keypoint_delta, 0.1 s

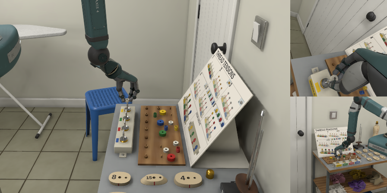R -71 527 991, 0 100 0, 86 0 50, 13, tips 15 31 125, 21 60 125, 4 57 125. Camera 615, 0 46 89, 100 0 0

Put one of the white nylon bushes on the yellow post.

R500504500511500507489500494t500503499i500498500m500499500
